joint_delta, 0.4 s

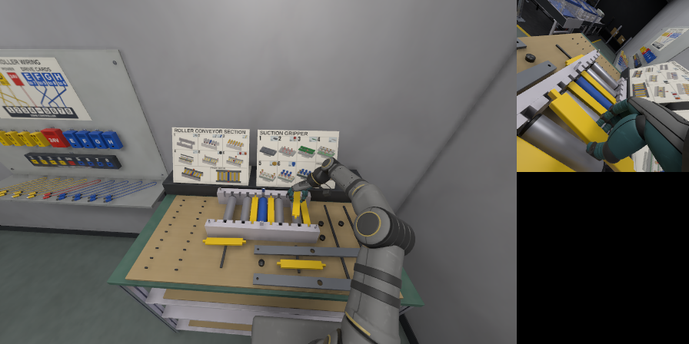R joints 30 53 39 61 7 70 -87, 580 23 147, 0 0 -100, 17 99 0, 25, tips 12 21 104, 18 58 105, 3 59 105. Torso joints 578. Base. Camera 27 164 714, 80 5 -60, 6 -100 0

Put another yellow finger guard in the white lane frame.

R458542506482476525447485t503517495i499488497m500494498 B500500500
